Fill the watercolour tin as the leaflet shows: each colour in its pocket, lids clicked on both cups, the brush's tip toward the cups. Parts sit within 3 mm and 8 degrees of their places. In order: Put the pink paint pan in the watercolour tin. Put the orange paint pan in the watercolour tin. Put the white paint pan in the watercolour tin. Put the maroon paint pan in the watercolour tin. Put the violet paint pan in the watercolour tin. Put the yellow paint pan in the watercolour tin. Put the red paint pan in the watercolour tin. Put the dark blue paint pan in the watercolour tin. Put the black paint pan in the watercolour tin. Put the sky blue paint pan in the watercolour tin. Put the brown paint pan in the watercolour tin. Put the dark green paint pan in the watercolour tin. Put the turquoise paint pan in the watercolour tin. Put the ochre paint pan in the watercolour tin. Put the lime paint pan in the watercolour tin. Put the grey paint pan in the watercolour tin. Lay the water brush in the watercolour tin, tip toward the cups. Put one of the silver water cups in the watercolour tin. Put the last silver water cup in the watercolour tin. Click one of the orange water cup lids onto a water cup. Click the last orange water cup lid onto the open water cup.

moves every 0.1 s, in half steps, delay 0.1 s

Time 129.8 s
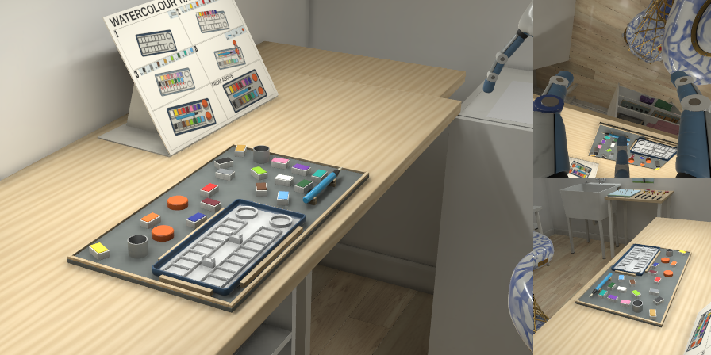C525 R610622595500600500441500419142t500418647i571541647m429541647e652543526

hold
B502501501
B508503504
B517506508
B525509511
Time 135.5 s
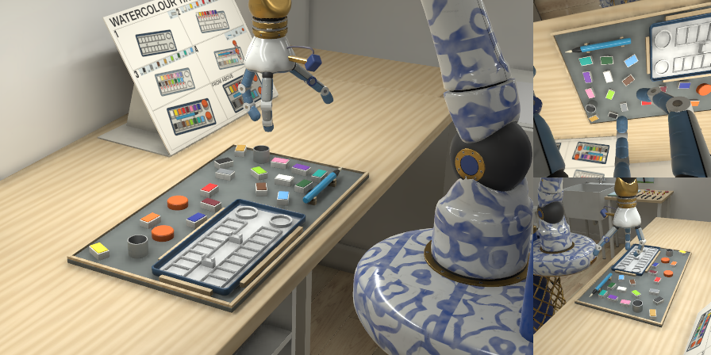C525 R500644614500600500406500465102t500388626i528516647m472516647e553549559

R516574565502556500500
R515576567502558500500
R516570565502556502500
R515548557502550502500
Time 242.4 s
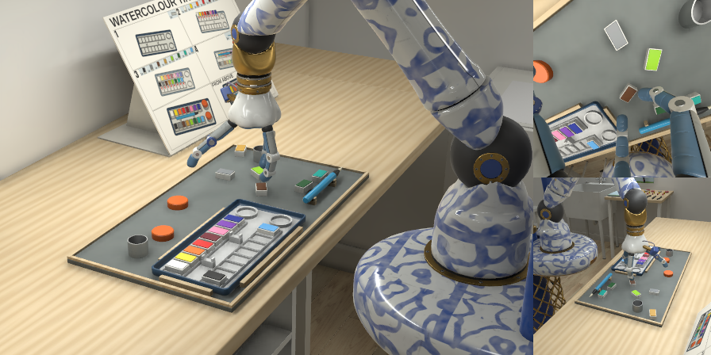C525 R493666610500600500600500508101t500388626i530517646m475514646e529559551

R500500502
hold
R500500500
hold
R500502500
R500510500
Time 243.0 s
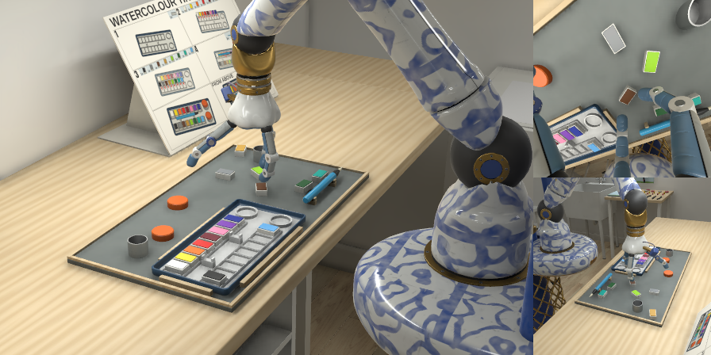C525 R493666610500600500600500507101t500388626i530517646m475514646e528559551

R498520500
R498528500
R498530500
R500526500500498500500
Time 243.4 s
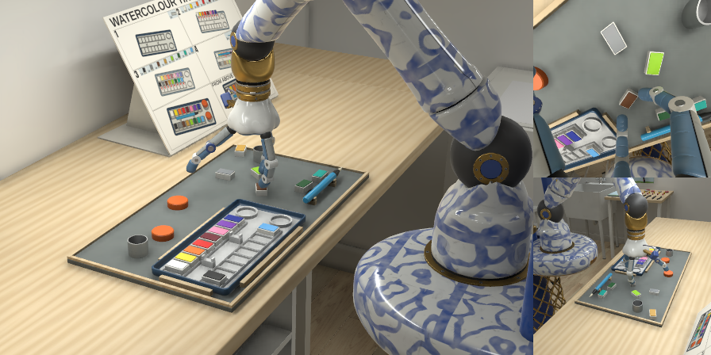C525 R493671610500600500600500507101t500388626i530517646m475514646e525562552

R500516500
hold
hold
hold
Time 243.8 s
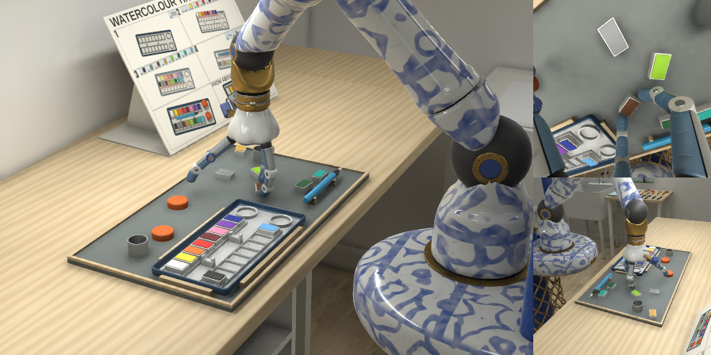C525 R493674610500600500600500508101t500388626i530517646m475514646e525562553

R500500500
Ri492495500m503498500
hold
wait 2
Ri496498500m502499500
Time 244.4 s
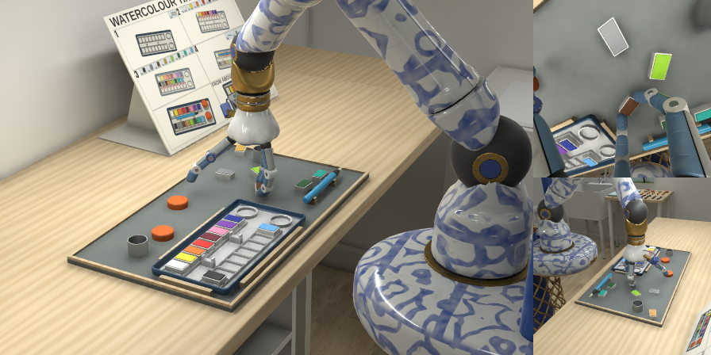C525 R493674610500600500600500508094t500388626i524513647m477513647e525562553

Ri495498500m504499500
Ri493497499m505499500
Ri492497498m506499499
Ri492498497m507499498
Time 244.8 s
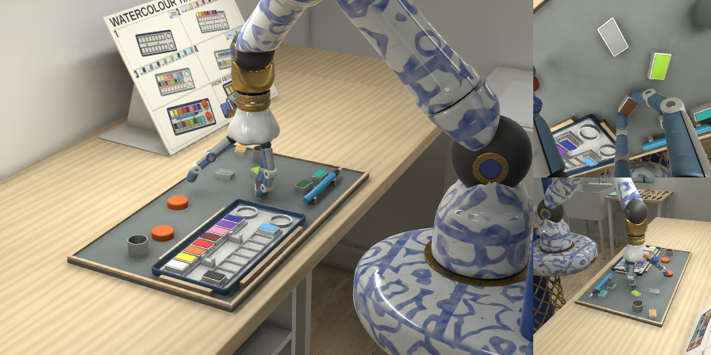C525 R493674610500600500600500508092t500388626i522512647m478512648e525562553

Ri492499496m507499497
hold
hold
hold
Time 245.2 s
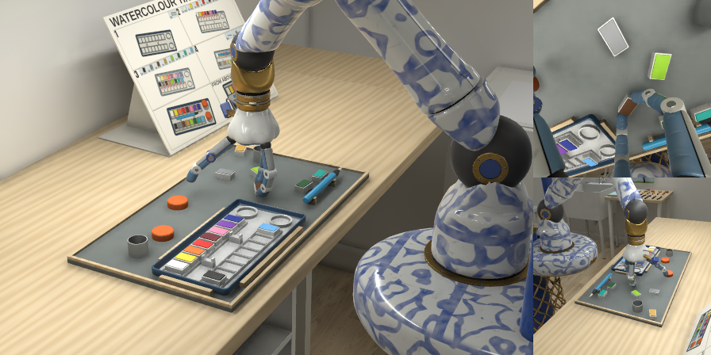C525 R493674610500600500600500508092t500388626i521511646m478512647e525562553

R500476500
R501454496
R498448473500490500500
R493460444500478500500
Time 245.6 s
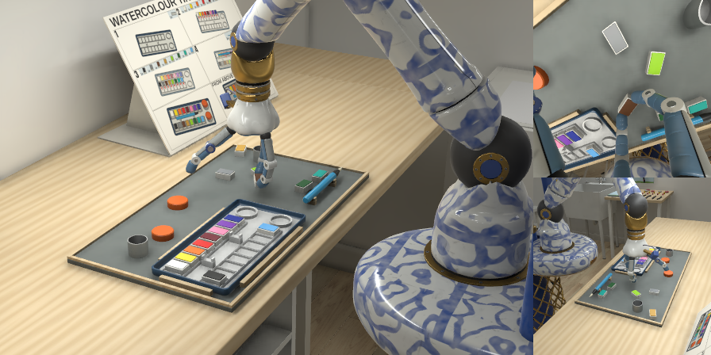C525 R493667608500600500599500510092t500388626i521511646m477512647e528559550

R488476415500464500500
R485492392498456500500
R483500380498452500500
R481500379500452500500
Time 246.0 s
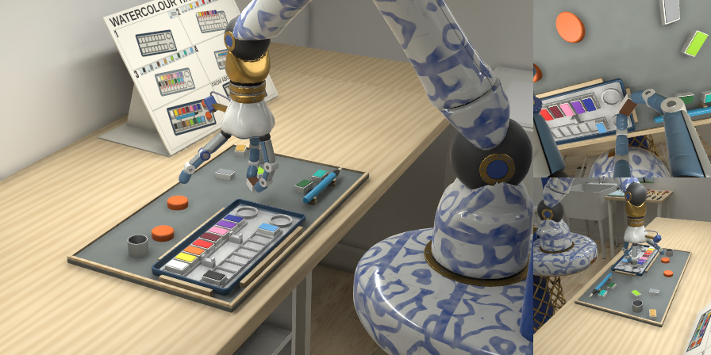C525 R490664587500600500592500539092t500388626i521511646m477512647e536552541

R483498380500452500500
R485500380498452498500
R485500380498452498500
R485502382498452500500
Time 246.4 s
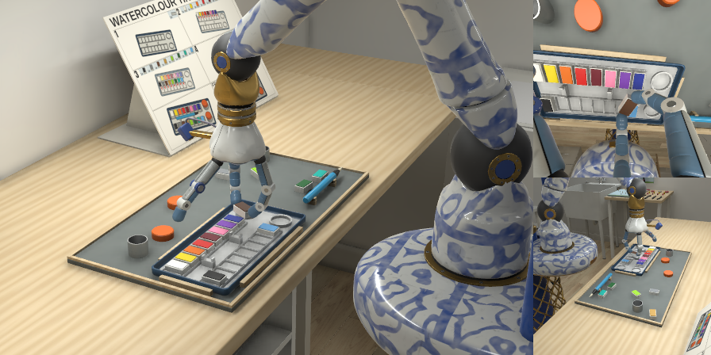C525 R486664562500600501573499568092t500388626i521511646m477512647e542549533

R485506394498458500500
R486514411498464500500
R490522436498474500500
R495522457498482500500
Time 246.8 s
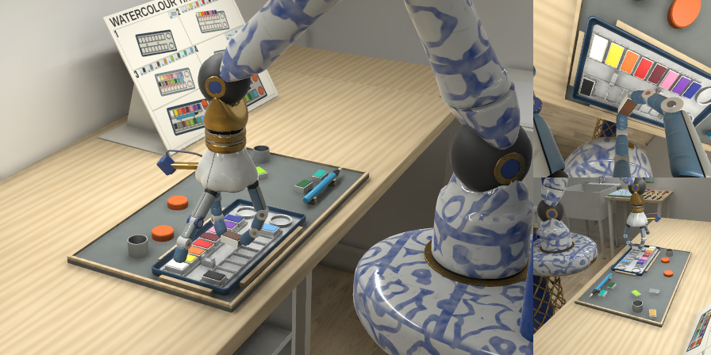C525 R484667543500600501553499585092t500388626i521511646m477512647e543549528

R498514477
R497506491
hold
hold
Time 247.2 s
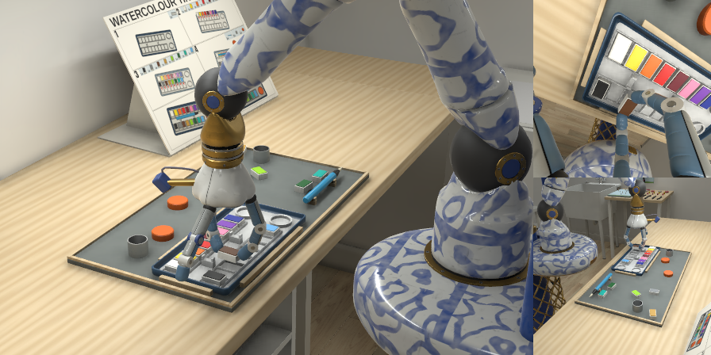C525 R483669540500600500550500587092t500388626i521511646m477512647e541550527

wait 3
R502502500500498500500
R502506500
R502508500500498500500
R500510500
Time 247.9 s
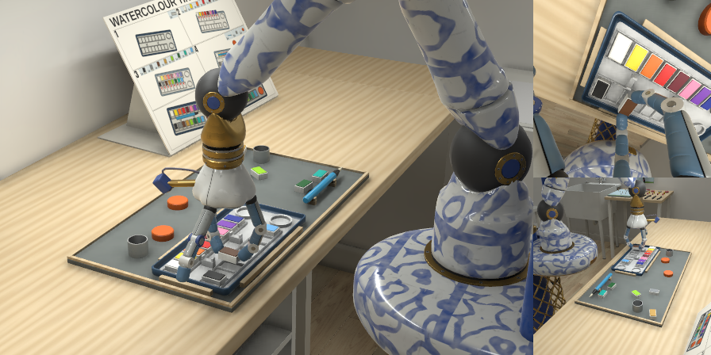C525 R484669540500600500549500587092t500388626i521511646m477512647e541550527

R500510500
R500510500
R500506500
hold
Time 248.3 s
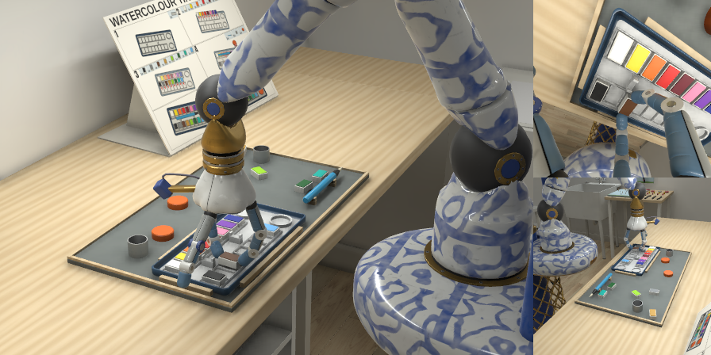C525 R484672540500600500549500587092t500388626i521511646m477512647e539551527

R500500500
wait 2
Ri510506500m491505500
Ri509505499m490506499
Ri509505498m490505499
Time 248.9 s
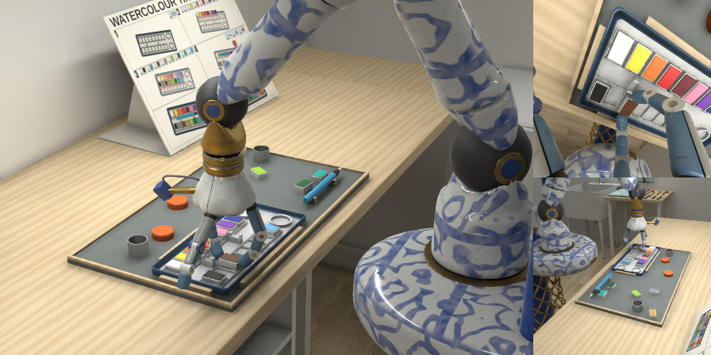C525 R484672540500600500549500587097t500388626i524514646m475514647e539551527

Ri504502500m497502500
Ri500500501m500500501
Ri498499502m503498502
Rm505497502
Rm506496502
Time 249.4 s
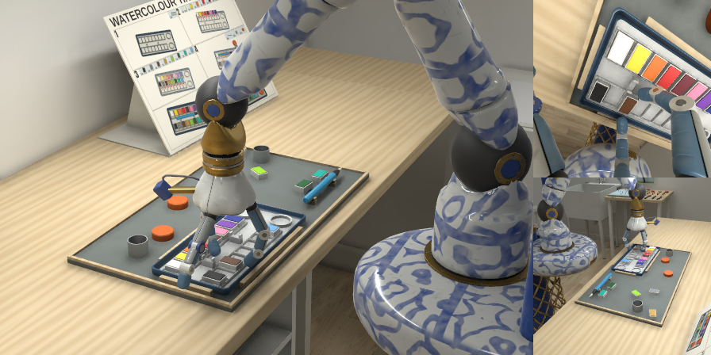C525 R484672540500600500549500587103t500388626i529516646m472516647e539551527

Rm504497501
Rm500500499
Rm497502498
hold
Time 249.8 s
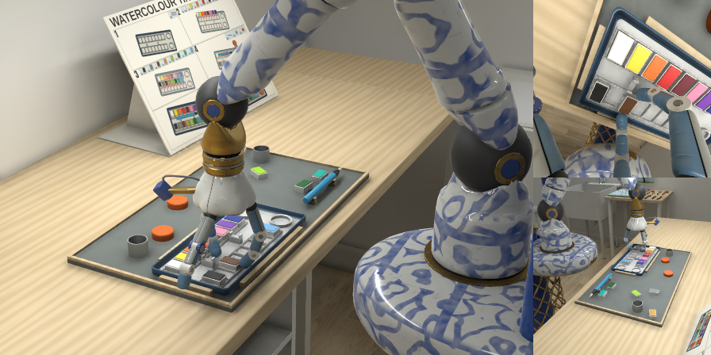C525 R484672540500600500549500587099t500388626i528515646m475514648e539551527

R500496500
R500476500i500501500
R503456505500498500500m499501500
R513458522500486500500
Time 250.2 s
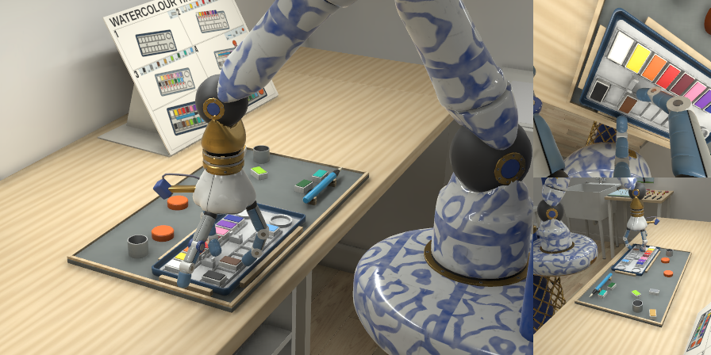C525 R484670540500600500549500587101t500388626i528516646m473515647e541550527

R523472546500470500500
R536488575500454500500
R547496595500444500500
R552500604500440498500
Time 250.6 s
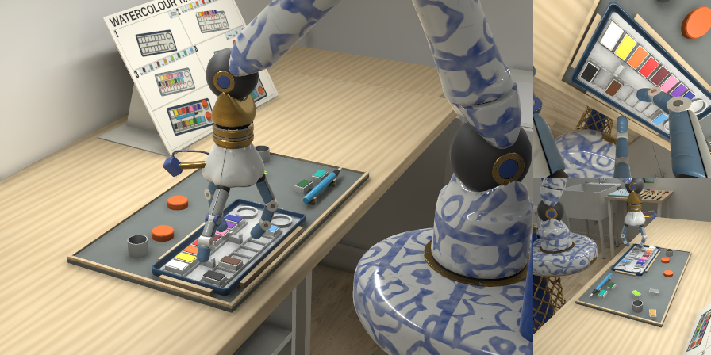C525 R488664549500600500531500595102t500388626i528516646m472516647e547547532

R552500604500438498500
R550500603500438500500
R552500604502436500500
R552500604502438498500
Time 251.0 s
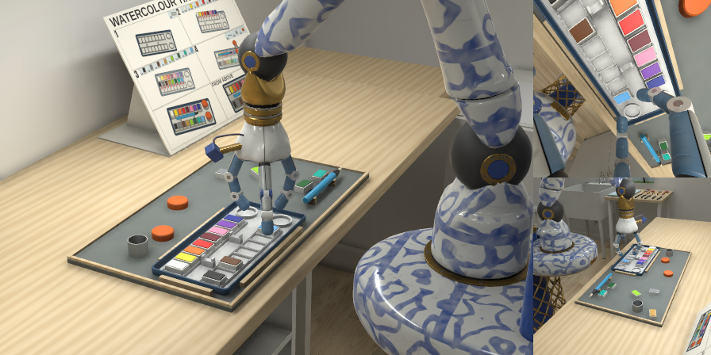C525 R500664573499600499481501598102t500388626i528516646m472516647e551546542

R552500604502438498500
R552500604500438498500
R550500602500438500500
R544504592502444500500
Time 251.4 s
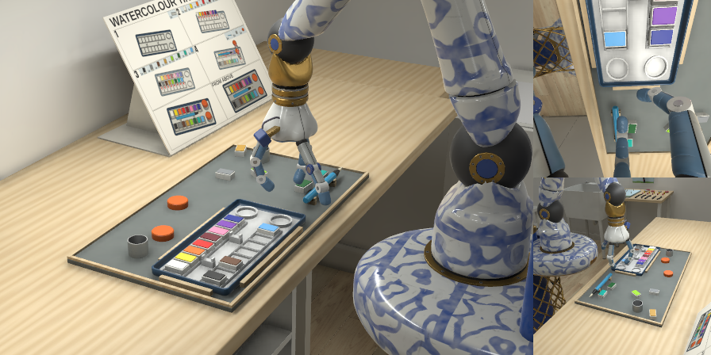C525 R511664595500600499441501580102t500388626i528516646m472516647e551547551

R538508579502452500500
R529512557502464498500
R518512535502476498500
R509508518
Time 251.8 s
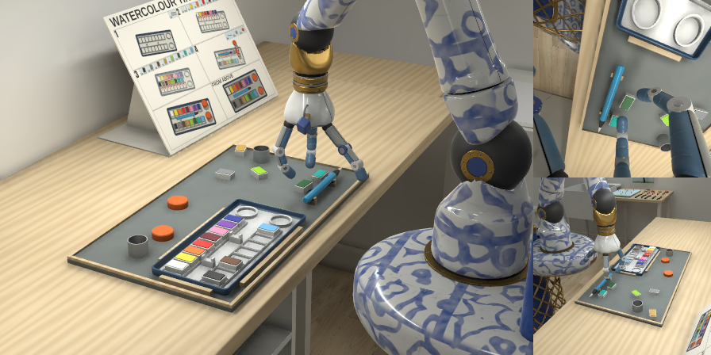C525 R517665609500600499420500560102t500388626i528516646m472516647e550549557

R503502507500496500500
hold
R500500500
hold
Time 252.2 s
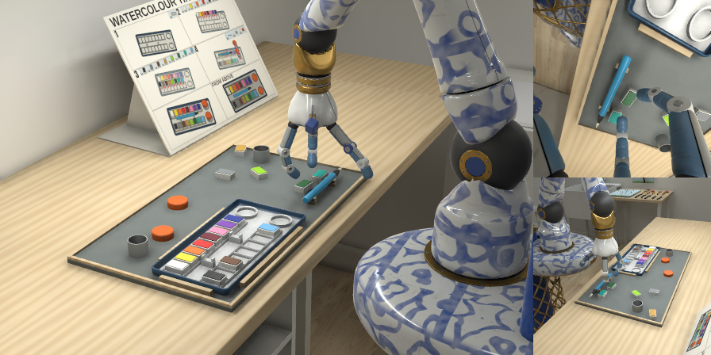C525 R518666611500600500417500555102t500388626i528516646m472516647e550549559

hold
R498512502
R494522501
R496528501
R498524500
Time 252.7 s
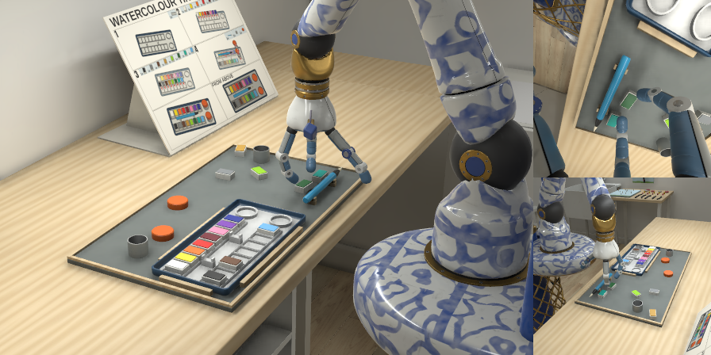C525 R518670611500600500417500555102t500388626i528516646m472516647e547551561

R500516500
R498508498
R497502495
R493500491
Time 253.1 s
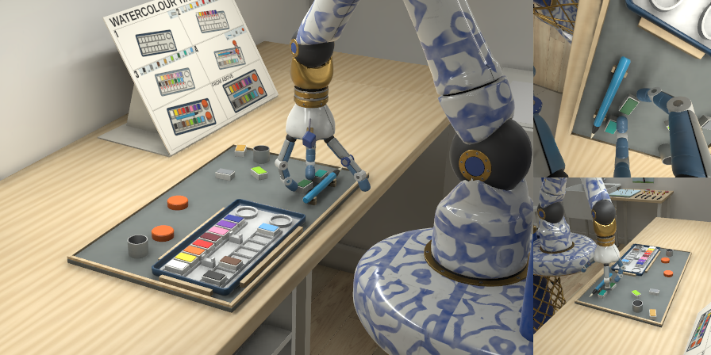C525 R518672611500600500417500555102t500388626i528516646m472516647e546552562

R493500491
R493500491
hold
hold
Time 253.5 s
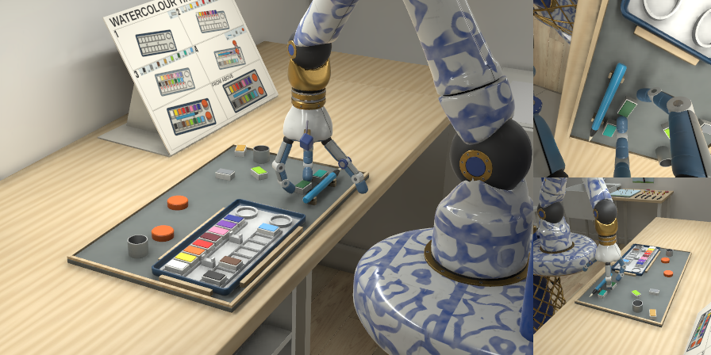C525 R516673609500600500417500555102t500388626i528516646m472516647e546551561

R502498502
R503498505
hold
hold
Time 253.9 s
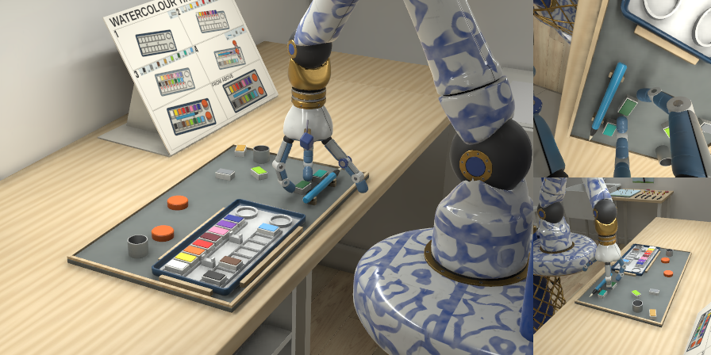C525 R517672610500600500417500555102t500388626i528516646m472516647e546551561

hold
R502502502500498500500
R503504505500496500500
R503506505500496500500
R504506503500496500500
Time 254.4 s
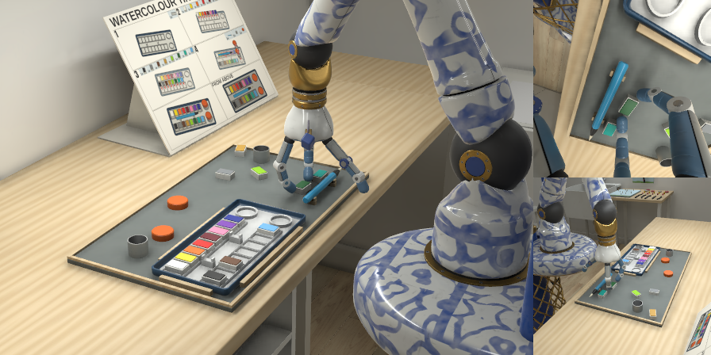C525 R517673610500600500416500554102t500388626i528516646m472516647e546552561

R502504500
R500502500
hold
hold
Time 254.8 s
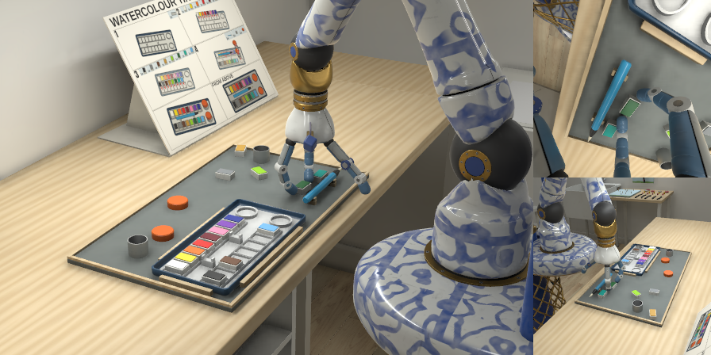C525 R517674611500600500415500553102t500388626i528516646m472516647e546552562

hold
Ri493496500m507496500
hold
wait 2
Ri497498500m503499500
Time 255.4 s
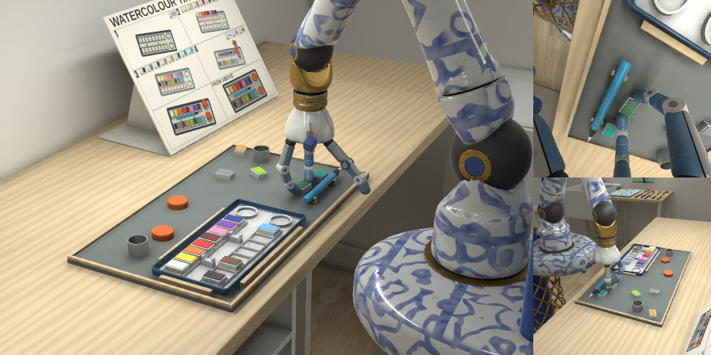C525 R517674611500600500415500553094t500388626i523513647m477513647e546552562

Ri496498499m505498499
Ri495498499m506498499
Ri494498499m507498498
Ri493498498
Ri492499498m507499497
hold
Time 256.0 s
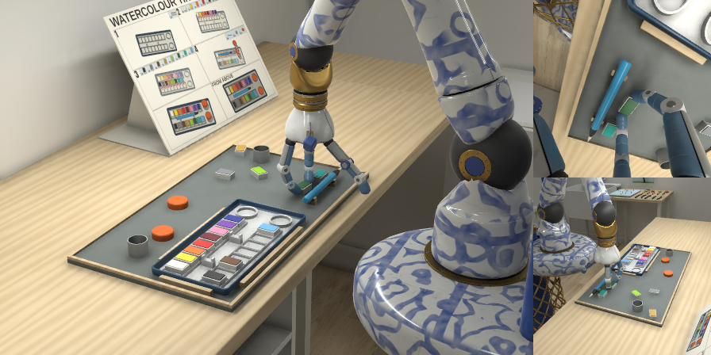C525 R517674611500600500415500553092t500388626i522512647m478512647e546552562

hold
R500476500
R498454498500504500500
R488448484502520500500
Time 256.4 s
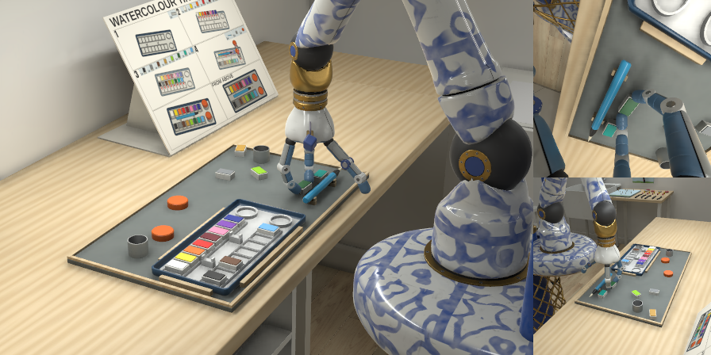C525 R517672611500600500415500553092t500388626i522512647m478512646e547551561

R477460468500540500500
R467482456500554500500
R465502454500560500500
R472514463500550500500
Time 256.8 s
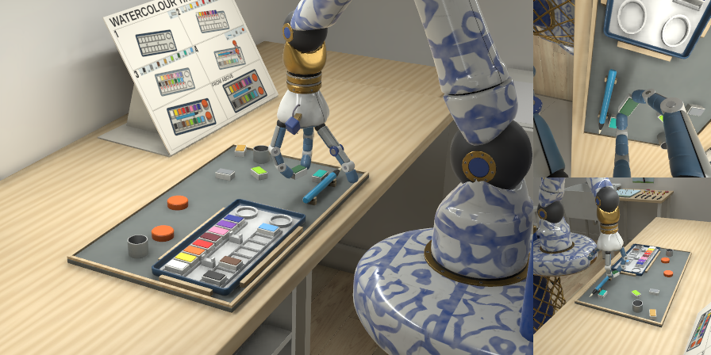C525 R513664605500600500431500572092t500388626i522512647m478512646e549548554

R482518475498534500500
R490528486498518500500
R495536495
R500532500
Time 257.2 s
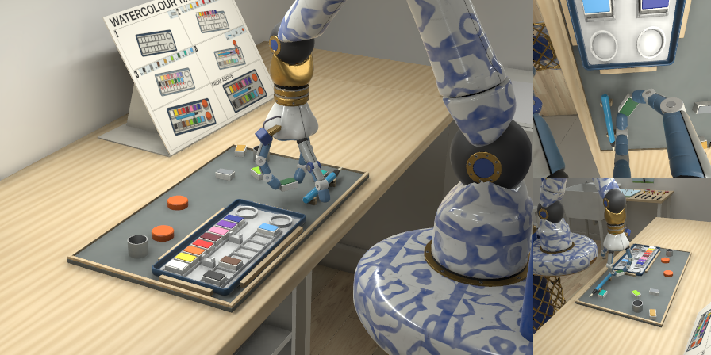C525 R509668599500600500452500588092t500388626i522512647m478512646e545549552

R500522500
R500512498
R500508500e490504496
hold
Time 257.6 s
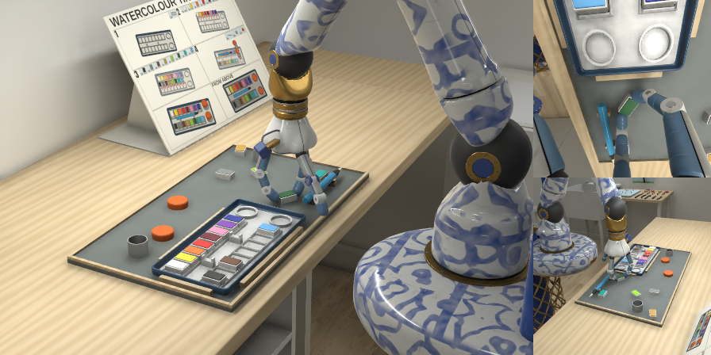C525 R509673599500600500453500588092t500388626i522512647m478512646e542551554

hold
hold
Ri506504500m494503500
Ri510506500m490506500
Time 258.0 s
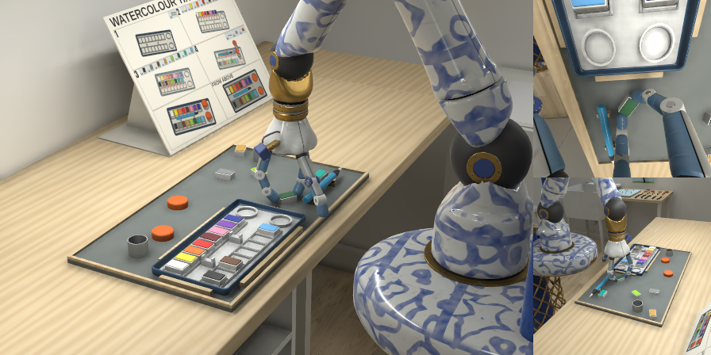C525 R509674599500600500453500588092t500388626i522512647m478512646e542552554

Rm490506500
Rm494503500
Ri499500500m501500500
hold
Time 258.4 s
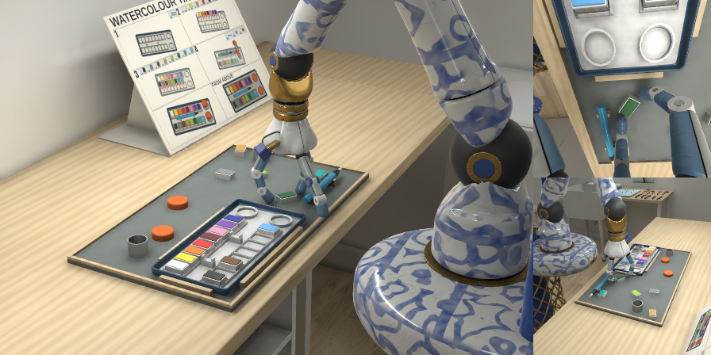C525 R509674599500600500453500588106t500388626i531517647m469517647e542552554

Rm503499500
Ri498499499m502499500
hold
hold
R500476500
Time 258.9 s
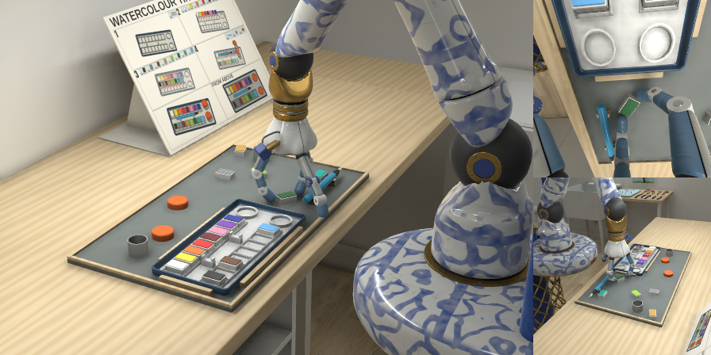C525 R509674599500600500453500588102t500388626i528516646m472516646e542552554

R502454500500498500500
R502448500500486500500
R501460504500470500500
R501478506500454500500
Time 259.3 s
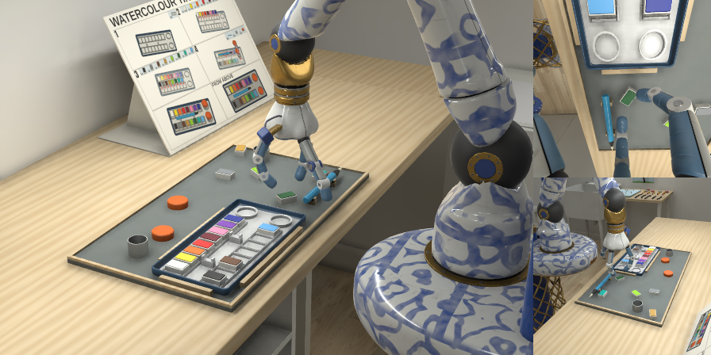C525 R509665599500600500447500585101t500388626i528516646m472516646e546549551

R501492504500442500500
R501498506500434500500
R501500506500434500500
R501500506500434500500
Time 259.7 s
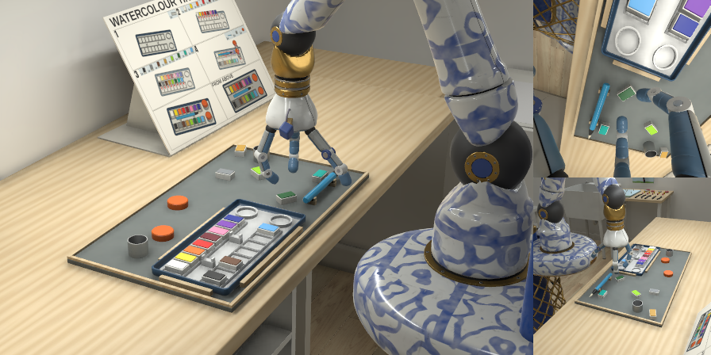C525 R509664600500600500416500555101t500388626i528516646m472516646e549548552

R501500506500434500500
R501500506500434500500
R501500506500434500500
R501498506500434500500
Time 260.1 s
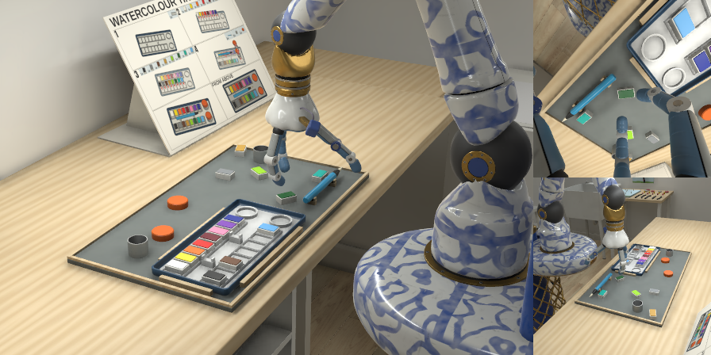C525 R509664602500600500400500504101t500388626i528516646m472516646e551548555

R503500507500436500500
R503504505500442500500
R502508502500450500500
R500512502500464500500
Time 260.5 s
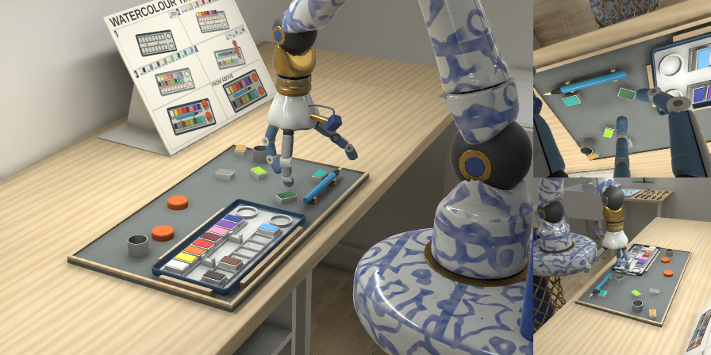C525 R510665603500600500408500462101t500388626i528516646m472516646e551548557

R502512502500478500500
R502508502500488500500
R500504500
hold
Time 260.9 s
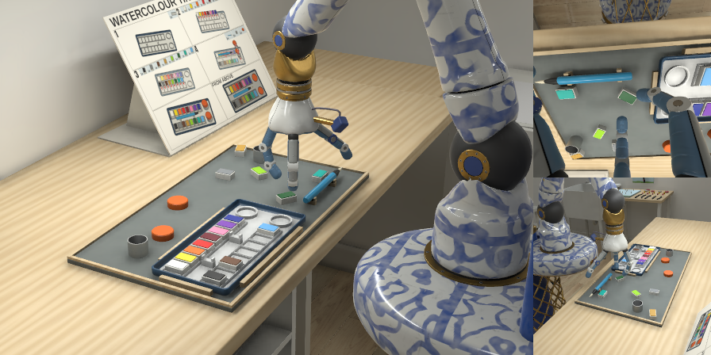C525 R510666603500600500412500452101t500388626i528516646m472516646e551549558

hold
hold
R498510500
R498522500
R498530500
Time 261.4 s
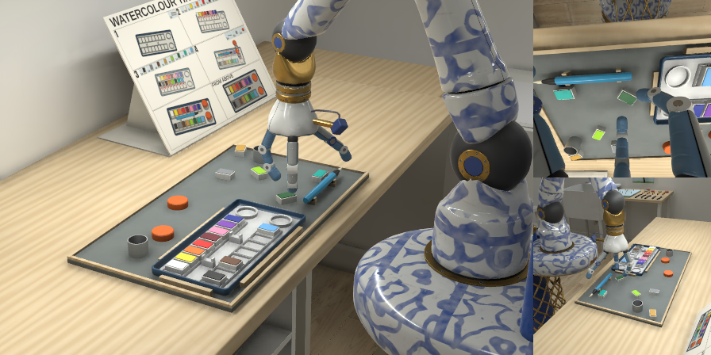C525 R509668603500600500412500452101t500388626i528516646m472516646e550549558

R498530500
R500522500
R500514500
hold
